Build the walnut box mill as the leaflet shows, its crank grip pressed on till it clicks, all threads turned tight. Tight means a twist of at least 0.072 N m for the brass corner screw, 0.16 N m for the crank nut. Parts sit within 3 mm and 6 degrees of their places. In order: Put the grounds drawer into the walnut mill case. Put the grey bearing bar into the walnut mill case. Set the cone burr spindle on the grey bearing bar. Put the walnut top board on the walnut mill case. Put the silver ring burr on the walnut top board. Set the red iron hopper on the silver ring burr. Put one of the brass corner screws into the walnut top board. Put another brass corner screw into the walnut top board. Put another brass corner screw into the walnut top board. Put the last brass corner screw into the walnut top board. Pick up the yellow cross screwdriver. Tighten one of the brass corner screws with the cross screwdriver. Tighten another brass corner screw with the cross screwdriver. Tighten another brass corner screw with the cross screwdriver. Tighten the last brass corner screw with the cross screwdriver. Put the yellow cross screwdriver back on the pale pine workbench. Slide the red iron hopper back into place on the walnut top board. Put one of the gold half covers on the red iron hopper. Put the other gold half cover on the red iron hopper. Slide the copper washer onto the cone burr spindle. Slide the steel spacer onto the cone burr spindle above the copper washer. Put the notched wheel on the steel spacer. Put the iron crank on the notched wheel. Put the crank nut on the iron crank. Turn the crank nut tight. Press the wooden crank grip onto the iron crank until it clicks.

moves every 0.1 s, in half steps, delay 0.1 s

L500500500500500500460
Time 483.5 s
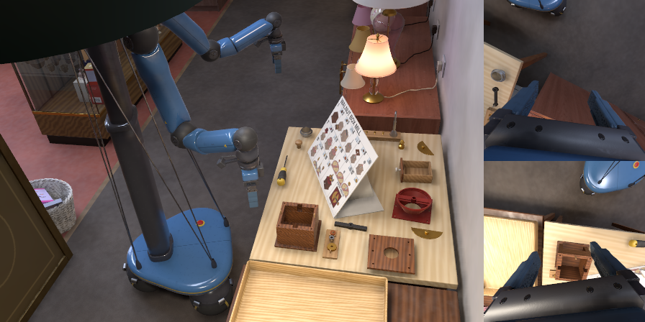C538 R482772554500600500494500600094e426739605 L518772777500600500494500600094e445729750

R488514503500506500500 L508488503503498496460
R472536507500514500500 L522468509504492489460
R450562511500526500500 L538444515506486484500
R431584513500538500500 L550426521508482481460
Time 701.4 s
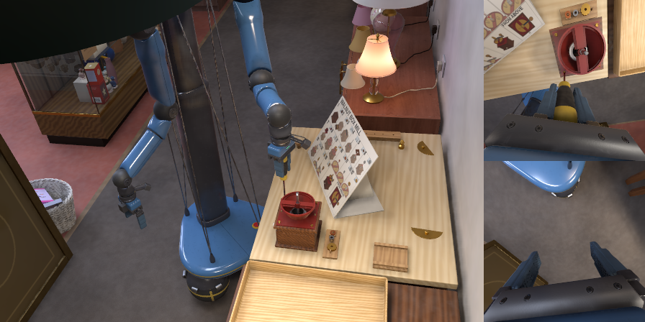C538 R355848614500600500570500429094e403744660 L510767574500600500437500422030e498721652

L500496500500428500500
L500498502500402500500
L500500502500390500500
L500502500500384500500
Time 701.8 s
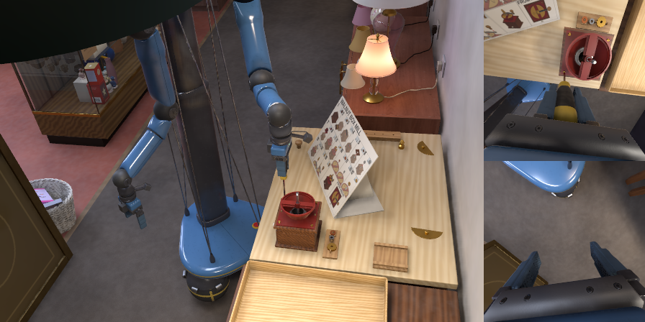C538 R355848614500600500570500429094e403744660 L510766574500600500491500400030e499721652

L500502500500382500500
L500500500500382500500
L500500500500382500500
L500500500500382500500
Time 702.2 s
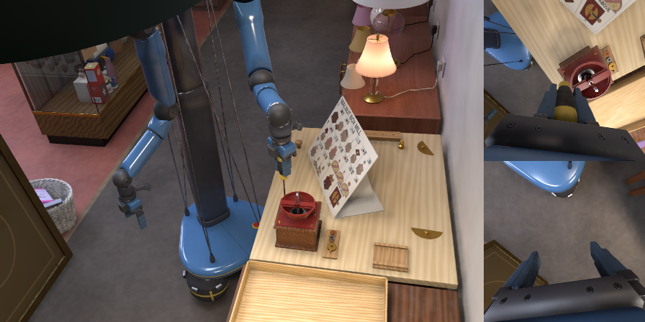C538 R355848614500600500570500429094e403744660 L510766574500600500572500430030e499721652

L500500500500384500500
L500500502500384500500
L500500502500382500500
L500502500500382500500
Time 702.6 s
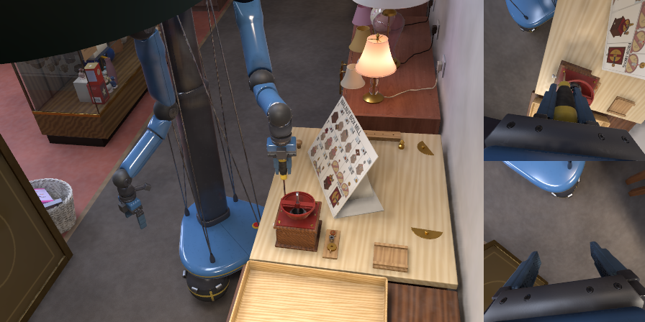C538 R355848614500600500570500429094e403744660 L510766574500600500599500512030e499721652

L500502500500382500500
L498500500500382500500
L498500500500382500500
L500500500500382500500
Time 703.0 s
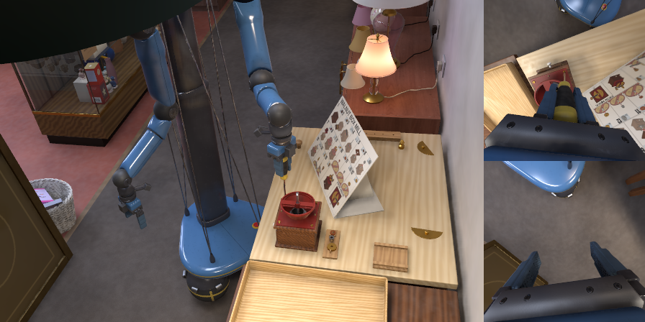C538 R355848614500600500570500429094e403744660 L510766574500600500552500585030e499721652

L500500502500382500500
L500500502500382500500
L500502500500386500500
L500500500500396500500
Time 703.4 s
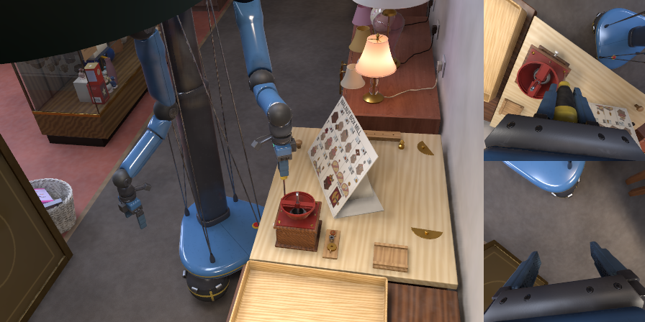C538 R355848614500600500570500429094e403744660 L510766574500600500466500594030e499721652

L500500500500412498500
L500508500500448498500
L500512500500482500500
L502510502
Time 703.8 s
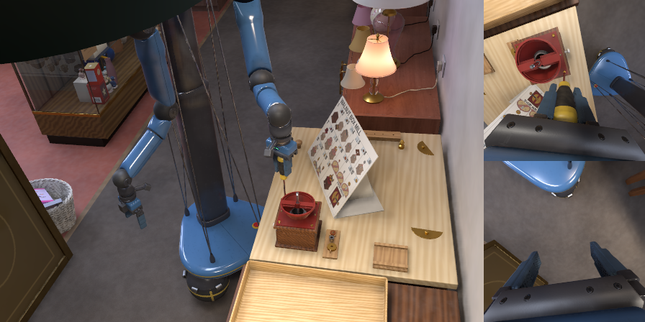C538 R355848614500600500570500429094e403744660 L510767574500600500424500564030e499721652

hold
hold
L500508500500538500500
L500508500500578498500
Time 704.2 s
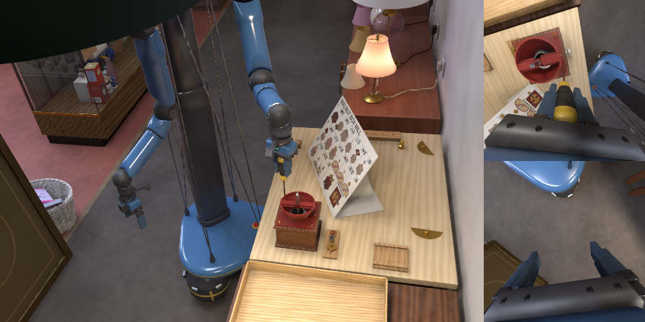C538 R355848614500600500570500429094e402744660 L510767574500600500425500567030e499721652

L500508500500600498500
L502508500500612500500
L502508500500620500500
L502508500500620500500
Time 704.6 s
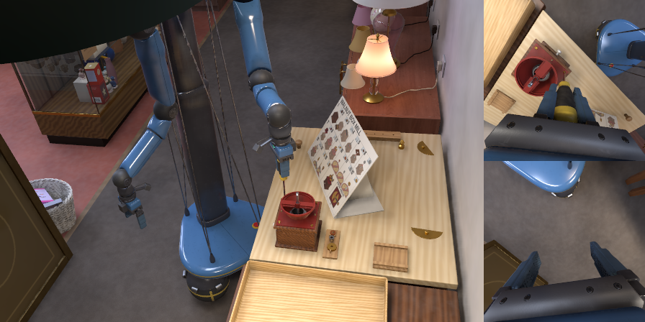C538 R355848614500600500570500429094e402744660 L510767574500600500493500600030e499721652

L502508500500620500500
L502508500500620500500
L502508500498620498500
L500508500498620498500
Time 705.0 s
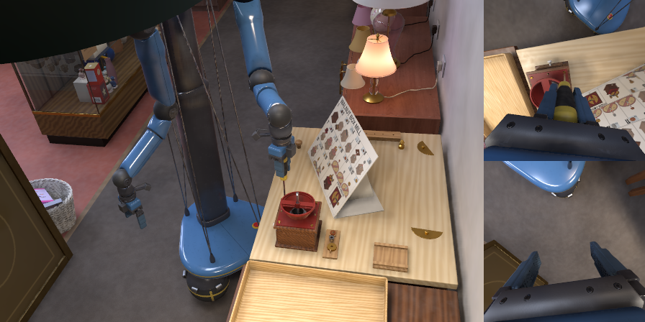C538 R355848614500600500570500429094e403744660 L510767574500600500574500568030e499721652

L502508500500620500500
L502508498500620500500
L502508500500620500500
L500508500498622500500
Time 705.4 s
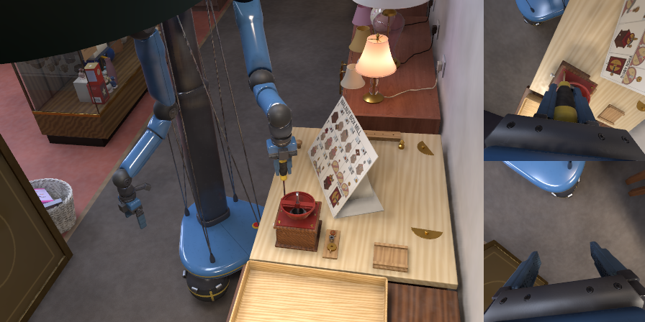C538 R355848614500600500570500429094e403744660 L510767574500600501599500485030e499721652

L500508500498622500500
L500508500498620500500
L500508498500620500500
L500508498500620500500
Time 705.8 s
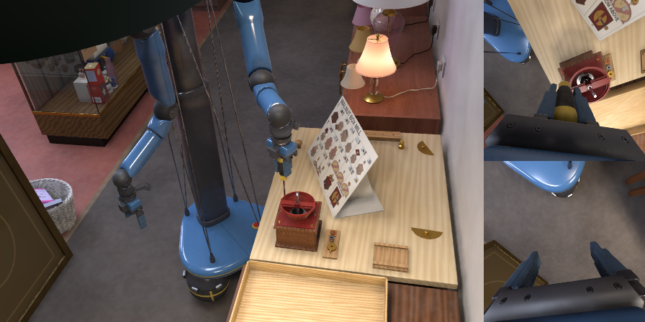C538 R355848614500600500570500429094e403744660 L510767575500600500549500413030e499721652

L500508500500620500500
L500508500498618500500
L500508500498608500500
L500508500500590500500
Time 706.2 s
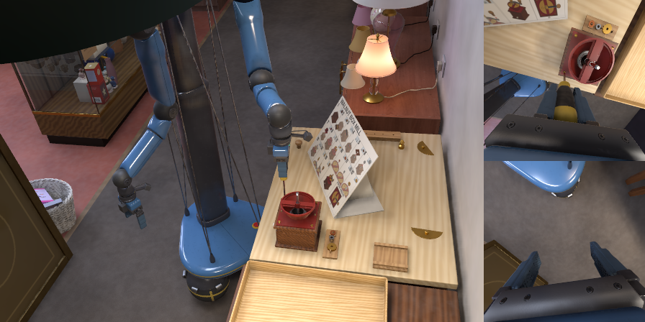C538 R355848614500600500570500429094e403744660 L510767574500600500464500407030e499721652

L500502500500554500500
L500496500500514500500
L500494500500468500500
L500496500500428500500
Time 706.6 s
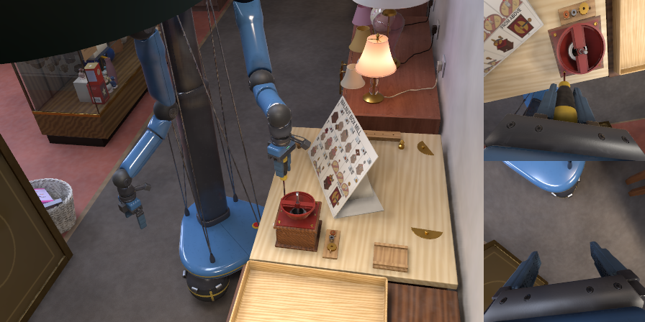C538 R355848614500600500570500429094e403744660 L510766574500600500441500419030e498721652

L500500502500402500500
L500500502500388500500
L500500500500384500500
L500500500500382500500
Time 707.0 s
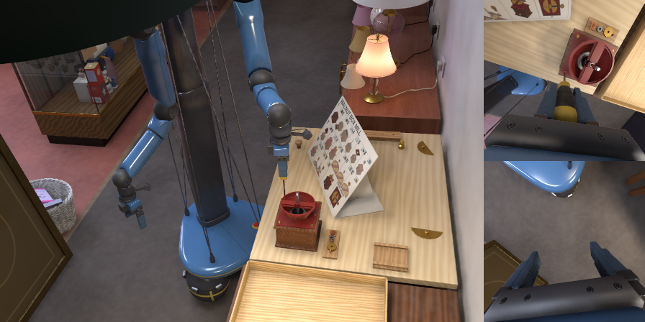C538 R355848614500600500570500429094e403744660 L510766574500600500512500401030e499721652

L500502500500382500500
L500502500500384500500
L500500500500382500500
L500500500500382500500
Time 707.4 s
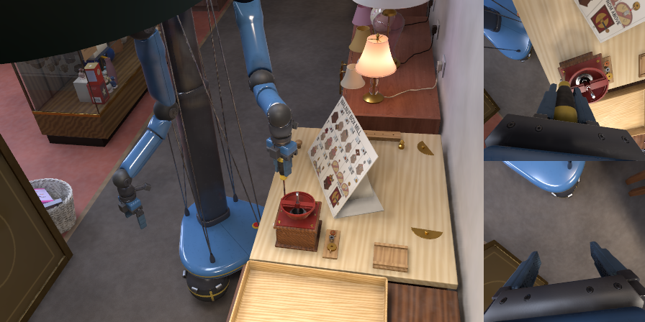C538 R355848614500600500570500429094e403744660 L510766574500600500585500448030e499721652

L500500502500382500500
L500500502500382500500
L500500500500382500500
L500500500500382500500
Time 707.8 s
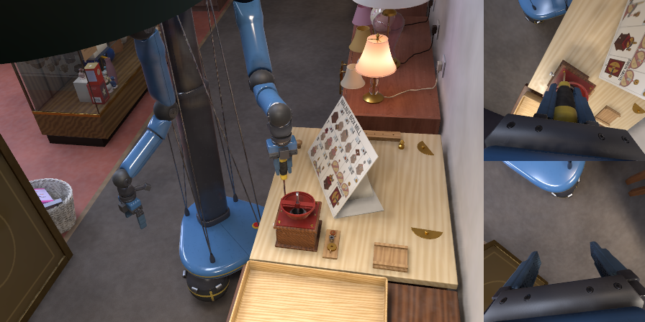C538 R355848614500600500570500429094e403744660 L510766574500600500594500534030e499721652

L498500500500382500500
L498502500500384500500
L500502500500384500500
L500500500500382500500
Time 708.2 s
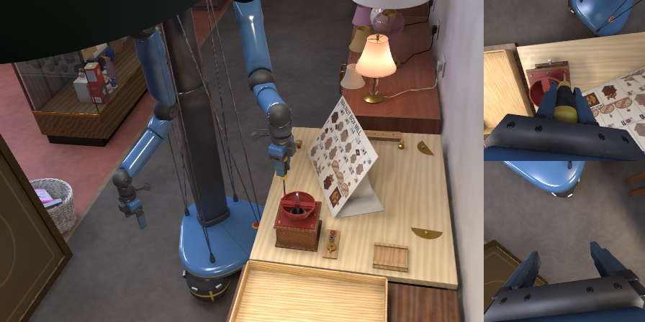C538 R355848614500600500570500429094e403744660 L510766574500600500533500595030e499721652

L500500502500382500500
L500500502500384500500
L500500500500394500500
L500502500500412498500
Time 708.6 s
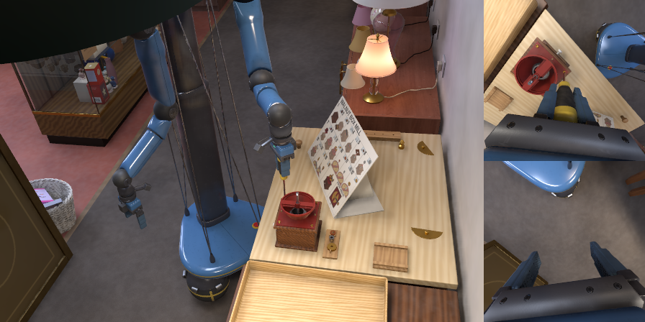C538 R355848614500600500570500429094e403744660 L510766574500600500448500585030e499721652

L500508500500448498500
L500512500500482500500
L502510502
hold
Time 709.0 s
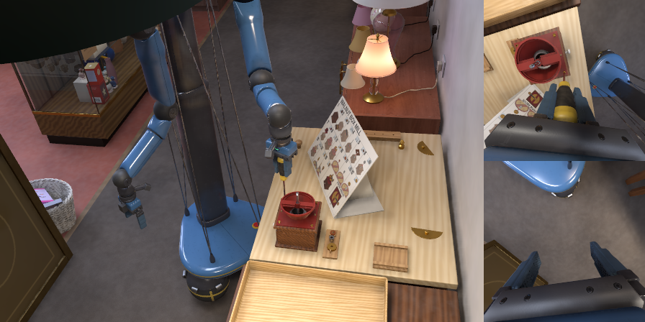C538 R355848614500600500570500429094e403744660 L510767574500600500423500564030e499721652

hold
hold
L500508500500540500500
L500508500500578500500
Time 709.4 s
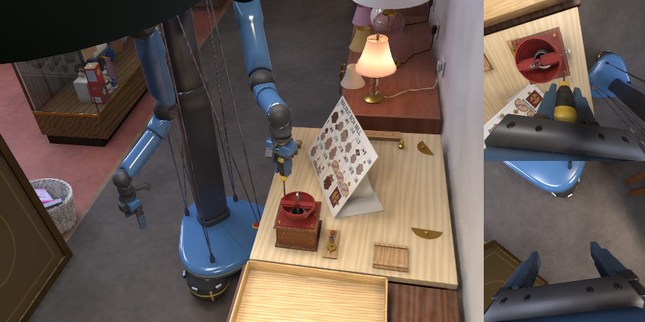C538 R355848614500600500570500429094e402744660 L510767574500600500426500567030e499721652

L500508502500590498500
L500508502500592500500
L502508500500594500500
L502508500500594500500
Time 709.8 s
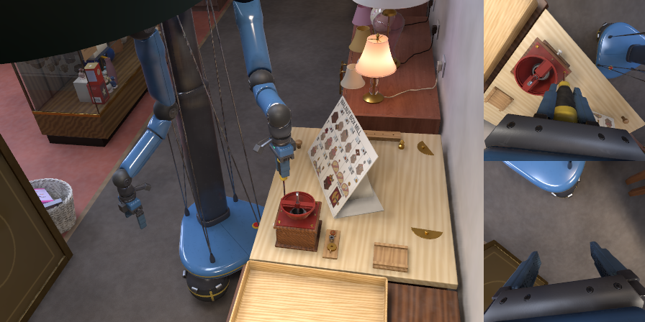C538 R355848614500600500570500429094e403744660 L510767574500600500483500599030e499721652

L502508500500592500500
L502508500500592498500
L500508500500594498500
L502508500500594498500
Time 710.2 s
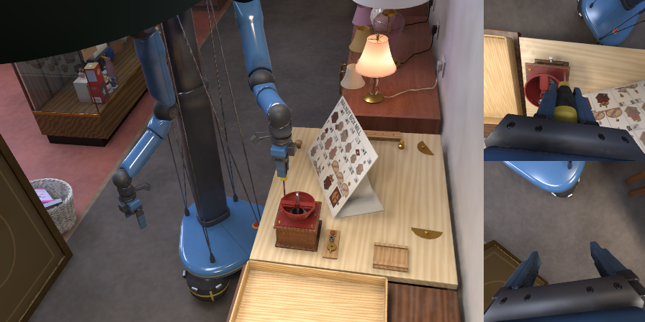C538 R355848614500600500570500429094e403744660 L510767574500600500550500586030e499721652

L502508500500594500500
L502508500500594500500
L502508500500592500500
L502508500500590500500
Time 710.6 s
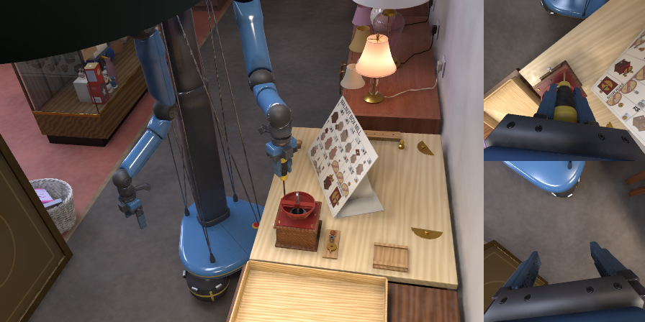C538 R355848614500600500570500429094e403744660 L510767574500600500594500535030e499721652

L500508500498570500500
L500508500498546498500
L500502498500494500500
hold
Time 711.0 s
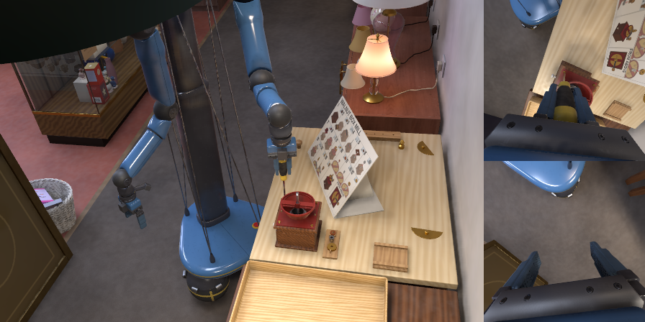C538 R355848614500600500570500429094e403744660 L510767574500600500600500495030e499721652

hold
L500502500500500500500
hold
L500500500
L500488500
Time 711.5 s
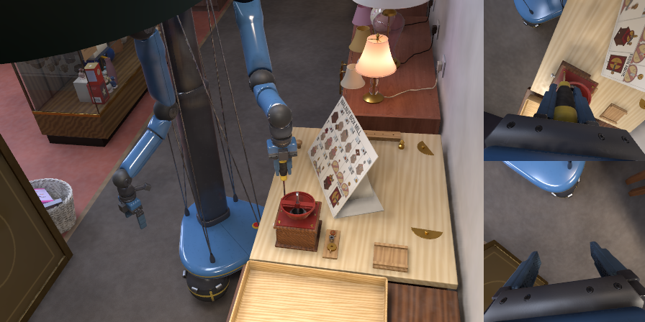C538 R355848614500600500570500429094e403744660 L510767574500600501600500504030e499721652

L498472500500498500500
L490456493500492500500
L477444485500484500500
L454436469500476500500
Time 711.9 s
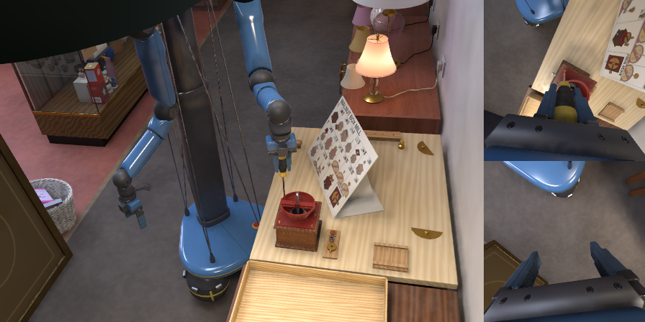C538 R356848614500600500570500429094e403744660 L509760573500600501600500508030e498718649

L436436455500470500500
L431440442500468500500
L443446437500466500500
L493450442500464500500
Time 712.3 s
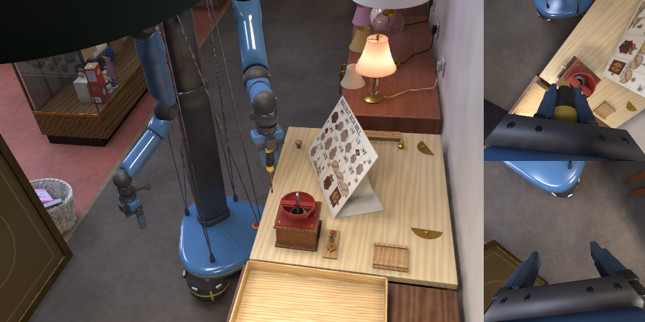C538 R355848614500600500570500429094e403744660 L495746563500600501595500531030e492705638

L546454456498466500500
L585466479498468502500
L600480497500470500500
L584490505500478500500
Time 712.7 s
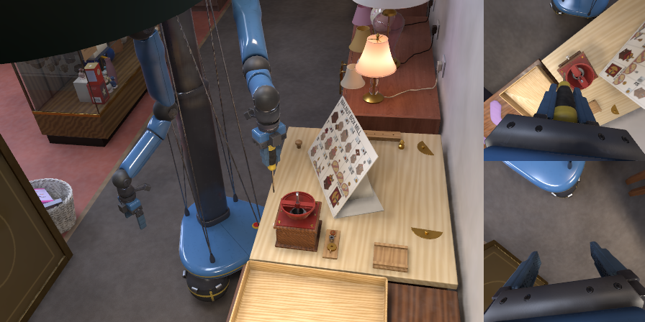C538 R355848614500600500570500429094e403744660 L506737555499600501584500554030e500695632

L556494505498486500500
L526496503
hold
L498500500
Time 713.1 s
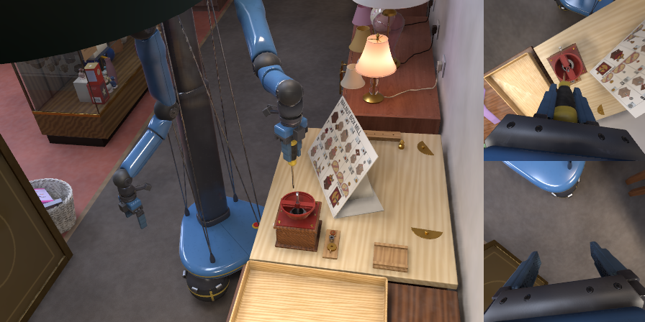C538 R356848614500600500570500429094e403744660 L517736555499600500579501561030e504695632

hold
hold
hold
L502502500
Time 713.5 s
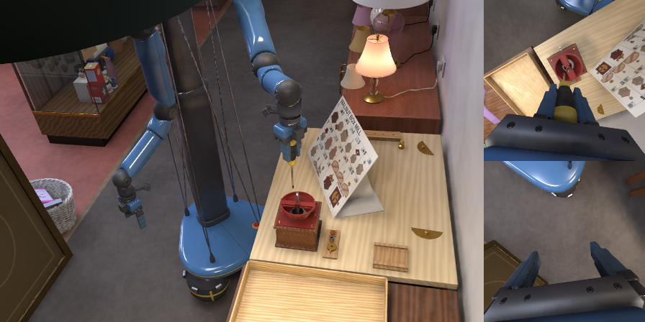C538 R355848614500600500570500429094e402744660 L517736555499600500579501561030e504694632

hold
hold
L500500500
hold
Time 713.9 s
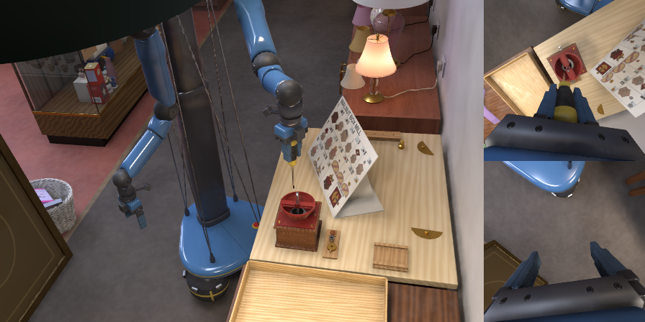C538 R355848614500600500570500429094e403744660 L517736555499600500579501561030e504694632

hold
B500500495
B499499481
B498497465
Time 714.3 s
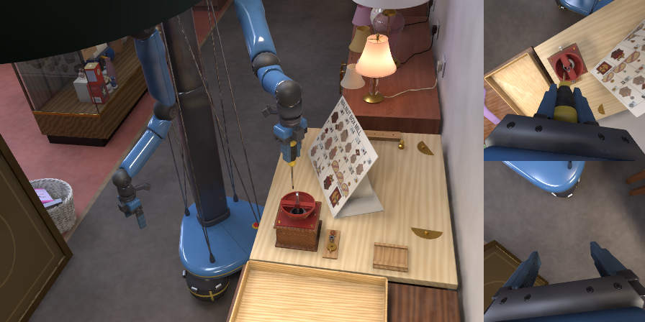C538 R354848616500600500568500427094e401744660 L514736553499600500580501559030e502694631

B498497459
L492500498502500498500 B498498467
B499499482
L504500502 B504505487
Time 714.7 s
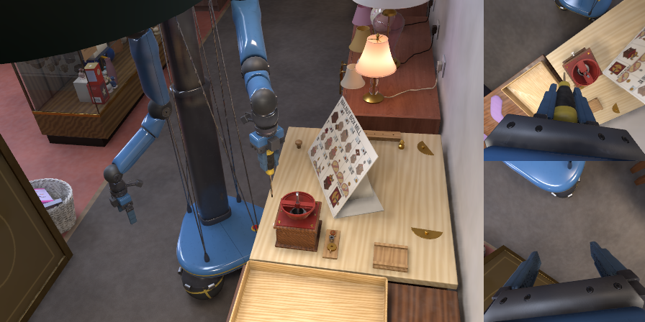C538 R343849624500600500561500421094e396744664 L496736546500600501586499551030e493693624

B512515478
B518523465
B519524462
B515518471
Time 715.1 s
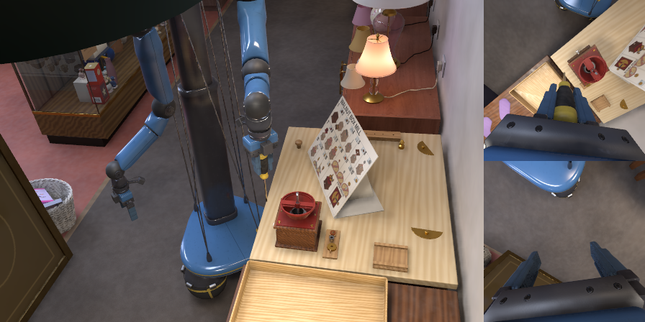C538 R348848630500600500554500416094e403744665 L494736539500600501590500543030e496693616

hold
hold
hold
L487492508498500498500
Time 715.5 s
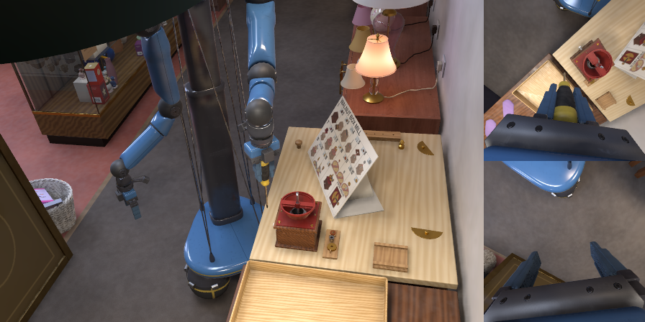C538 R348848630500600500552500415094e405744664 L492736536500600501591500542030e497693614

hold
hold
hold
L506504497
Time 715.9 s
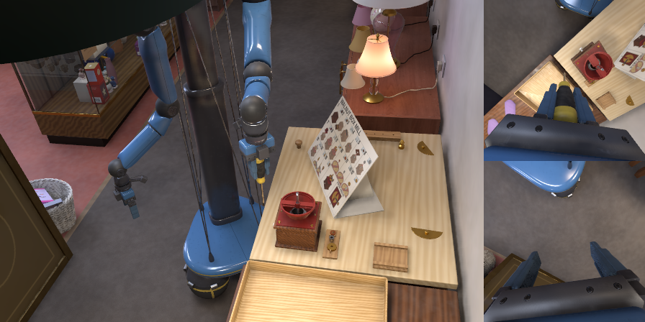C538 R348848631500600500552500415094e405744665 L492736536500600500591500542030e497694615

hold
hold
L507508515500470500500
L523522526500438500500
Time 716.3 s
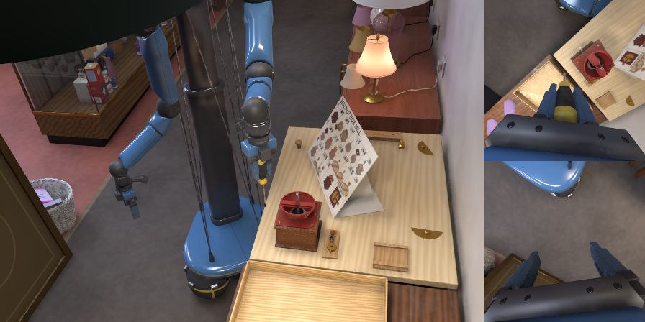C538 R348848631500600500552500415094e405744665 L493737537500600500587500550030e497695615

L534536530500414500500
L534544528500398500500
L529548525500390500500
L520548523500388500500
